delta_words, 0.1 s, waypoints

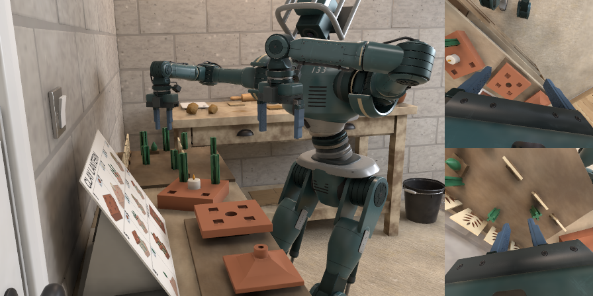R -225 314 1596, -1 100 -1, 93 1 -37, 38. L 140 233 1101, 0 100 0, 65 0 -76, 110. Base. Camera 479, -1 24 97, 100 3 0

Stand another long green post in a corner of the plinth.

R left 47 away 69 tipaway 0 L left 1 B500500500
